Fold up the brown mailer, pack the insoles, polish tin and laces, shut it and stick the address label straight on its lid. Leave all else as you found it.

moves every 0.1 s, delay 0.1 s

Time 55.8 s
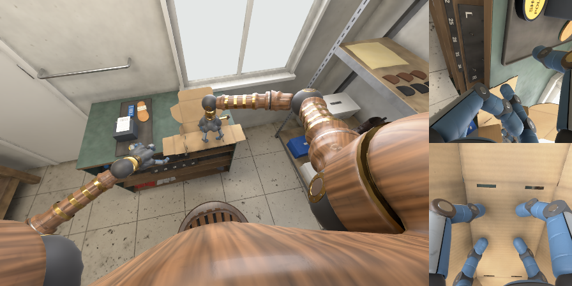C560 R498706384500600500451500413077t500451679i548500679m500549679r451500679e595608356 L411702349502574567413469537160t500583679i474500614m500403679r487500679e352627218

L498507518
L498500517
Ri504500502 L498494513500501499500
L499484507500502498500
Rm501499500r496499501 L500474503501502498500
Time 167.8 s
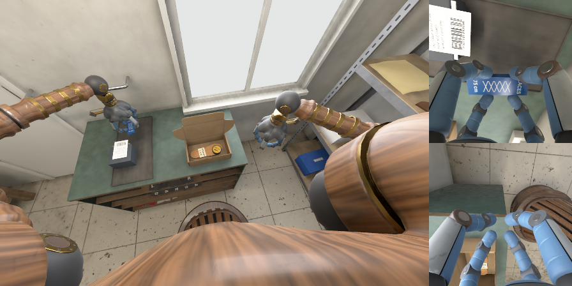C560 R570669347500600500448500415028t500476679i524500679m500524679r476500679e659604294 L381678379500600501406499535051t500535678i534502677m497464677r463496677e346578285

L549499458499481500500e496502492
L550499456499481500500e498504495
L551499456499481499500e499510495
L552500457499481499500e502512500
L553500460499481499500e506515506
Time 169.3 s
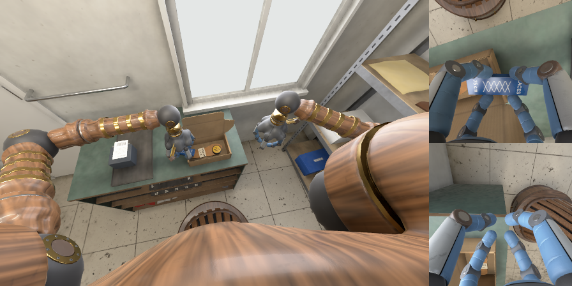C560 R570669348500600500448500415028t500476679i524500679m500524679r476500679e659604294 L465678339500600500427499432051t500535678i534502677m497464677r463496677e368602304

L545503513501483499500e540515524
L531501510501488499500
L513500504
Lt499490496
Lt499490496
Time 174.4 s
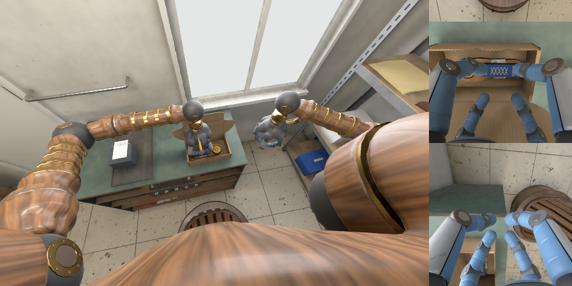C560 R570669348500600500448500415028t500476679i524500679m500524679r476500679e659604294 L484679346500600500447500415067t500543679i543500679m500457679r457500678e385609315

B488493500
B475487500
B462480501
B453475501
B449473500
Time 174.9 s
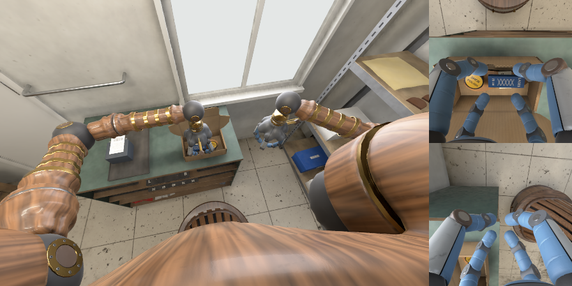C560 R571669346501600500448500415028t500476679i524500679m500524679r476500679e658604294 L485679345501600500446500416067t500543679i543500679m500457679r457500678e384609316

B449473500
B453475500
B461479501
B472485500
B484491500
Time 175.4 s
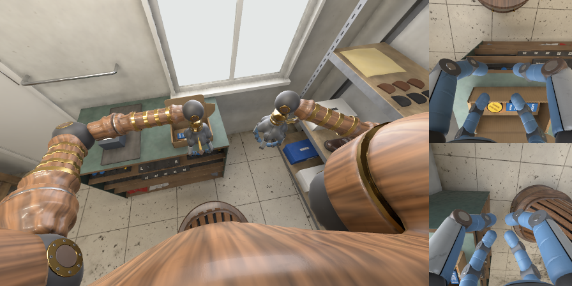C560 R569669348500600500448500415028t500476679i524500679m500524679r476500679e657605296 L483679347500600500447500415067t500543679i543500679m500457679r457500678e383609316

hold
hold
L499500499
hold
hold
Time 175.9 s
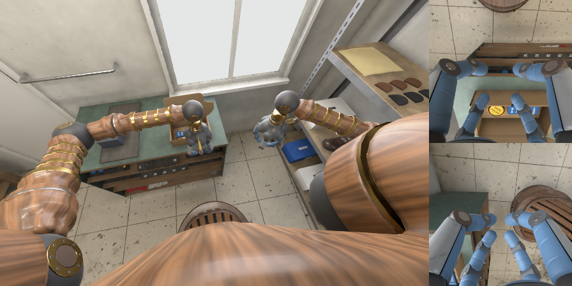C560 R570669347500600500448500415028t500476679i524500679m500524679r476500679e659604294 L484679346500600500447500415067t500543679i543500679m500457679r457500678e385609314

hold
hold
hold
hold
hold
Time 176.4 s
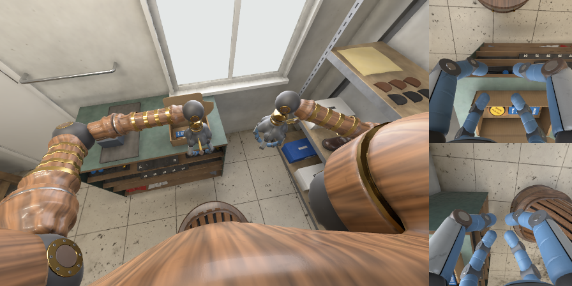C560 R570669348500600500448500415028t500476679i524500679m500524679r476500679e658604294 L484679346500600500447500416067t500543679i543500679m500457679r457500678e385609315

R483493503500500501500 L481490495501509499500t500494499i495500500m500505500r504500500
R465487508 L461480492502518499500t500489499i490500500m500510500r510500500
R452482512500500502500 L447475494502523499500t500488500i488500500m500512500r511500500e451472474
R447481516499500502500e473486559 L442473497502527498500t500489500i488500500m500512500r511501500e451466470
R448482519499501503500e470479560 L443473500502529499500t500490500i488500500m500512500r512501500e453465466
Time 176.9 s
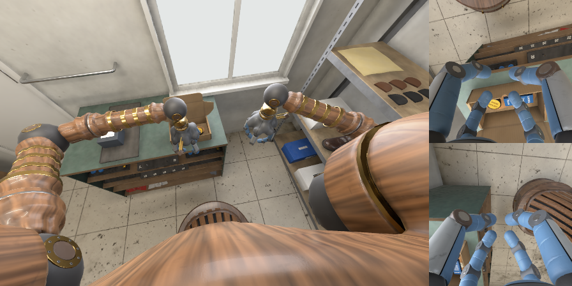C560 R554663352498600499448498415028t500476679i524500679m500524679r476500679e652606308 L467671344502600503425503434046t500532679i534500679m500466679r466500679e371602308

R451483522500501503500e467488551 L447474503502529499500t500497499i494500498m500506498r506500498e460467466
R456484524500500503500 L451476508502529499500t500488494i482500491m500518491r518500491e466472467
R459485526500500503500 L453478512502529499500t500498500i497500500m500503500r503500500e472472470
R461487528500500504500 L458481515502528499500t500493497i490500496m500510496r510500496
R464489529500500504500 L462483519502528499500t500488493i482500489m500518489r518500490
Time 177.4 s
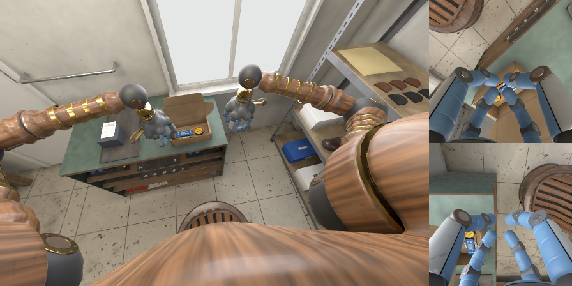C560 R529655365493600498447495415028t500476679i524500679m500524679r476500679e634599335 L440658348507600505402508483020t500521676i519500676m500481676r480500675e350584289

R469491532500501503500 L466485522502529499500t500503502i504500502m500496502r496500502
R474492534500501503500 L471487524503529499500t500498500i496500499m500504499r503500499
R479494536500500504500 L477490527503529499500t500509506i512499508m500488508r488499508
R483496537500500504500e480495514 L482493529503528498500t500499500i499500500m500501500r501500500e502494508
R487498540500501505500e483496512 L487495533503521497500t500506503i509500504m500491504r492500504
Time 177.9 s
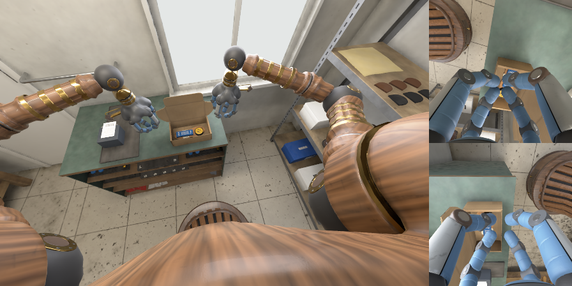C560 R513651384488599496448490415028t500476679i524500679m500524679r476500679e619598348 L424651362512599503408510537017t500520677i517500676m500483676r482500676e345577282

R489498543499501507500e484501509 L489497538503513495500r495500502
R490499546499500508500e482502509 L490498546502507493500i506500503
R490499547499500507500e479500511 L489498553501502492500
R491500543499500506500e478500511 L490499552501500493500m500499501
R493500535499500506500e481500509 L493500544502499494500
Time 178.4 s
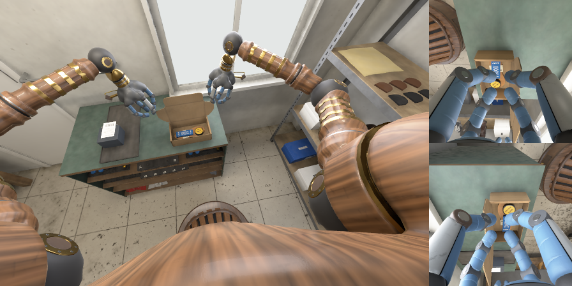C560 R506650408476597492449480416028t500476679i524500679m500524679r476500679e609596354 L418650386525597502418520554028t500524679i524500679m500477678r477500678e350579290

R498499520 L497499524
L500499506
L501498498
R501499498
hold
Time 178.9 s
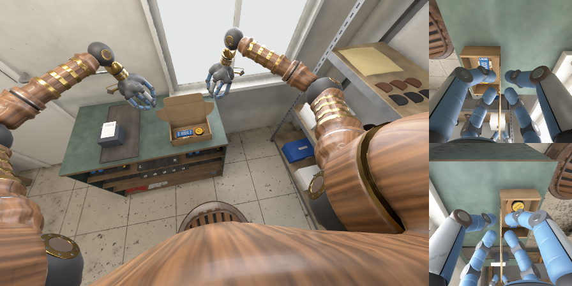C560 R504650416472596491450478416028t500476679i524500679m500524679r476500679e604596356 L416650396529596504419522554028t500524679i524500679m500476679r477500678e355581296

hold
L501500500
R501500500 L502500500
hold
hold
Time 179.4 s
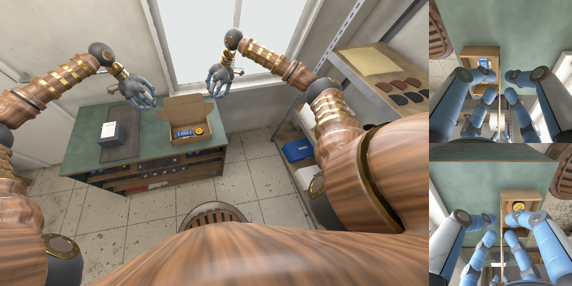C560 R505650416472596491450478416028t500476679i524500679m500524679r476500679e604596356 L417650396529596504418522554028t500524679i524500679m500476679r477500678e355581296

hold
R498510497 L504509498
R495521495501500501500 L508520497501499500500
R493526495502499501500 L510526497502499500500
R493524496502499501500 L509526498e505515501
R494522496 L508523499e506512503
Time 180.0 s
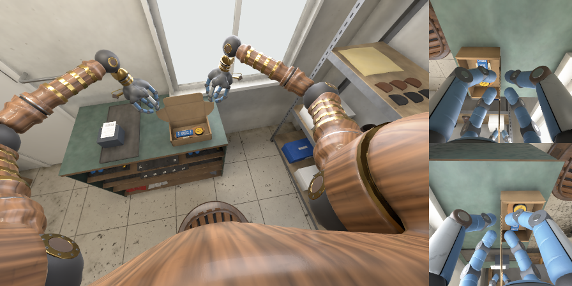C560 R503658415472596492450478416028t500476679i524500679m500524679r476500679e603601354 L419658396529596506418521553028t500524679i524500679m500476679r477500678e356586296

R495519497501500500500 L507519500501500500500e507511505
R496514498 L506515500
R497509499 L503509500
R499504499 L501504499
hold
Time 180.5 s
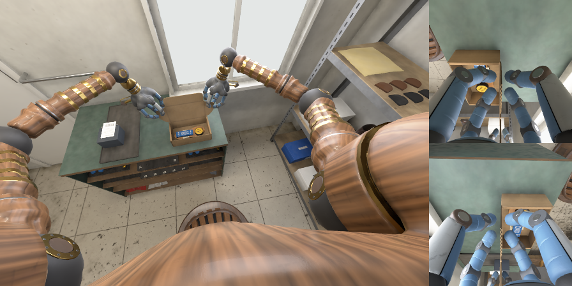C560 R499668414471596493451479415028t500476679i524500679m500524679r476500679e601606353 L423668396529596507418521553028t500524679i524500679m500476679r477500678e358591296

hold
hold
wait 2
R501498498 L500498498
L500497498
hold
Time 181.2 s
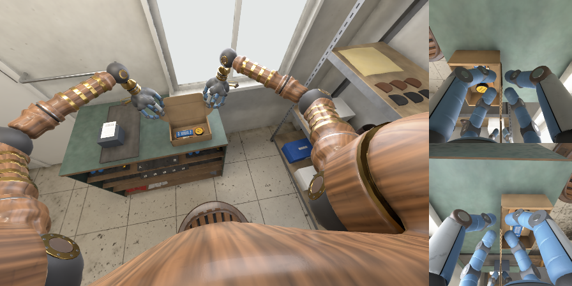C560 R500668414471596493451479415028t500476679i524500679m500524679r476500679e601606353 L423668396529596507418521553028t500524679i524500679m500476679r477500678e358591296

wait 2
Rt500506500i495500500m500496501r506500500 Lt500495500i495500500m500505500r504500501
hold
Rt500506500i495500500m500495500r506500500 Lt500495500i494500500m500506500r505500500
Rt500506499i494500499m500493499r506500499 Lt500495500i494500500m500506500r506500500
Rt500506500i494500500m500494500r506500500 Lt500495500i494500500m500506500r506500500
